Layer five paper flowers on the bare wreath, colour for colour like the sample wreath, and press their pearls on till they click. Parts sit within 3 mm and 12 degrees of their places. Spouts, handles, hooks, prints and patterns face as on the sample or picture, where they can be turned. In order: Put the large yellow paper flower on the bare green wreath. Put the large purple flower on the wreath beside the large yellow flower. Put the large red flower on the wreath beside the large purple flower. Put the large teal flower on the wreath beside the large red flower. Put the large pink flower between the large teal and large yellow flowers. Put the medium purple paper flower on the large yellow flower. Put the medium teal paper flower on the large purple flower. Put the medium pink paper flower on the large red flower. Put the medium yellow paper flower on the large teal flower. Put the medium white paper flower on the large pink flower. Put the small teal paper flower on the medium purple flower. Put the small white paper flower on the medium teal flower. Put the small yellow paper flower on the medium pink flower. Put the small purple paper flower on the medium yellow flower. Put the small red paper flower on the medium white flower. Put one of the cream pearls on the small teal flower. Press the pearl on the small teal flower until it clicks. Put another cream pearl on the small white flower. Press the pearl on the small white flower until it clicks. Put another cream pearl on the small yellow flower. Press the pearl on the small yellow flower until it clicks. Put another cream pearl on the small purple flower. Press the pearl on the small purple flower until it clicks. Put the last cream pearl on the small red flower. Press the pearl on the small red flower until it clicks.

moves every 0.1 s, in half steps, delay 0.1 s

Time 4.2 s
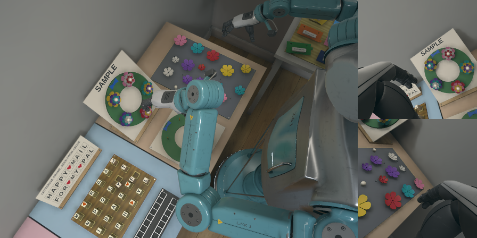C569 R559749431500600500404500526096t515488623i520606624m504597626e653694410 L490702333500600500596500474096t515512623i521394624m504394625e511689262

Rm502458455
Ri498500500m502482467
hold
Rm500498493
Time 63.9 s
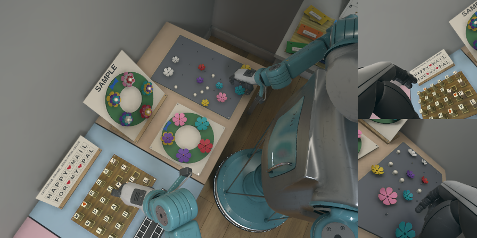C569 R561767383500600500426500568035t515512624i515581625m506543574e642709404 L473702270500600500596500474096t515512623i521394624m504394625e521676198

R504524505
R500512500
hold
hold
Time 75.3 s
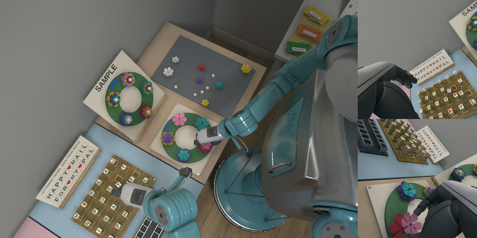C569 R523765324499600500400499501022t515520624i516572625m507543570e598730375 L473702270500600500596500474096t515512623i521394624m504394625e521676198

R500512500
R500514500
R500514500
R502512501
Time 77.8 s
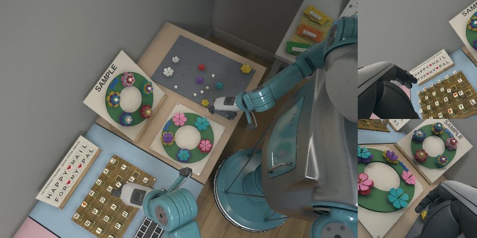C569 R541761357500600499409500542034t515512624i516581625m506543574e622725391 L473702270500600500596500474096t515512623i521394624m504394625e521676198

R554502602501538498500e562462545
R556500601502538501500e560456546
R556500601502538501500e559452543
R555500600501538498500e554448539
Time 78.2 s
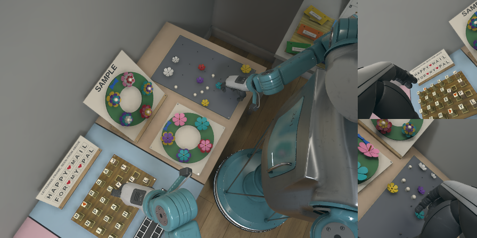C569 R553761378499600499424500566034t515512624i516581625m506543574e635716400 L473702270500600500596500474096t515512623i521394624m504394625e521676198

R555502600501538498500e550446534
R555502600501538498500e547444531
R553508594503536499500e543448526
R548516585502532501500e534454517
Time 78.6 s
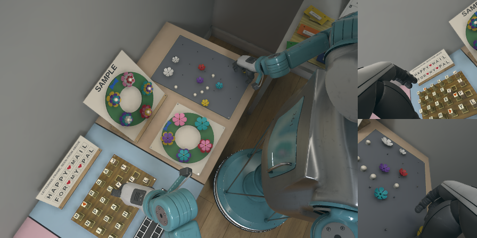C569 R565762399500600499445500583034t515512624i516581625m506543574e645704407 L473702271500600500596500474096t515512623i521394624m504394625e521676198

R537530564502526501500
R524538541501516498500
R510536521501508498500
R504526506
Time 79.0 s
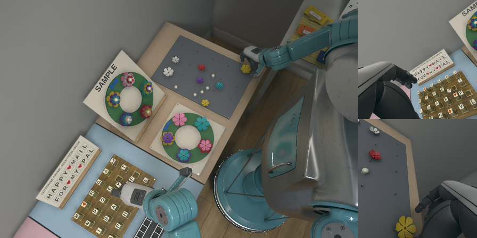C569 R570769409500600500456500590034t515512624i516581625m506543574e649701407 L473702270500600500596500474096t515512623i521394624m504394625e521676198

R500512500
R500504500
hold
hold
hold
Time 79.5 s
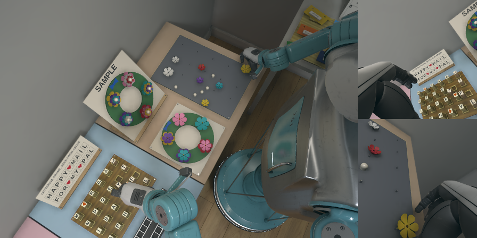C569 R570771409500600500456500590034t515512624i516581625m506543574e649702406 L473702270500600500596500474096t515512623i521394624m504394625e521676198

R500510500t500506500i500495500
R500516500
R500514500
Rt500504500i500496500
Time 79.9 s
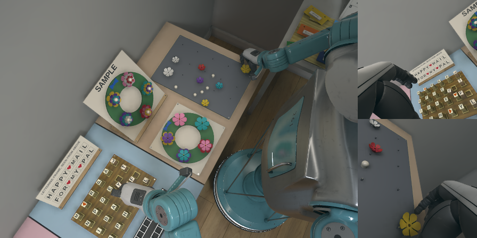C569 R570773409500600500456500590027t515518624i516576625m506543574e649703405 L473702270500600500596500474096t515512623i521394624m504394625e521676198

hold
Rt500499500i500501500
Rt500501500i500499500m500500499
R500498500m500500498
R498488499t500502500i500498500m500500497
R497474496500498500500i500498500
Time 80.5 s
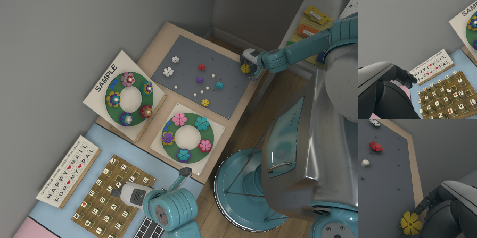C569 R570773409500600500456500590026t515518624i516575625m506543572e649703406 L473702270500600500596500474096t515512623i521394624m504394625e521676198

R488458485500492500500t500502500e494488517
R475448469500484500500i500498500e485492521
R460456450500474500500t500502500
R450474436500466500500i500497500
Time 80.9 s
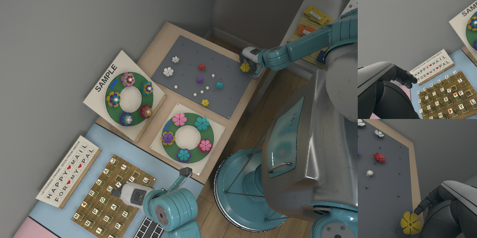C569 R568765405500600500451500587025t515519624i515575625m506543571e648701408 L473702270500600500596500474096t515512623i521394624m504394625e521676198

R442488430500464500500
R441496427500464500500t500503500m500500499
R443500428500462500500
R443500426499462502500
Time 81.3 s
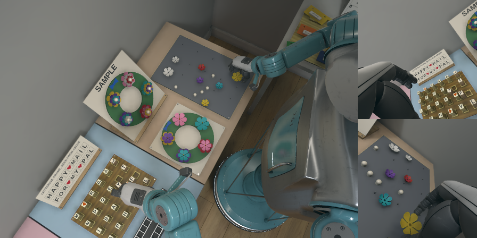C569 R556761391500600500431500572025t515519624i515574625m507543571e639709407 L473702270500600500596500474096t515512623i521394624m504394625e521676198

R443500426497462501500e446534488
R443500428497462501500e442530486
R442500430500464500500e439528482
R443500426500464500500e439528478
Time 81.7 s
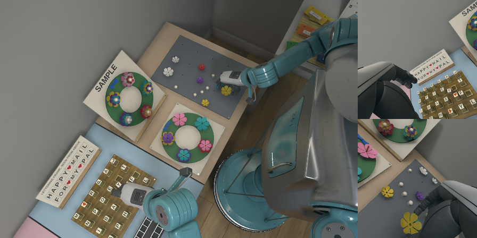C569 R542762374500600500412500548024t515519625i515574625m507543570e624718402 L473702271500600500596500474096t515512623i521394624m504394625e521676198

R443500426499462502500
R444500429497462501500
R445500432498464499500
R449500433500466500500t499503500i500497500
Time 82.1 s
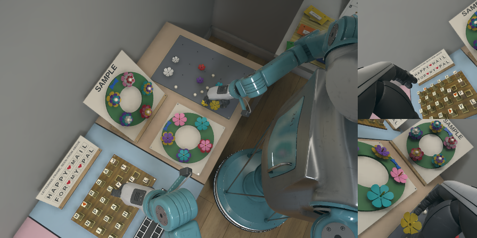C569 R532762361500600500403500526024t515520625i515574625m507543570e614722398 L473702270500600500596500474096t515512623i521394624m504394625e521676198

R456504441499470502500
R465506455499476502500
R476508472498486499500
R488510485498492499500
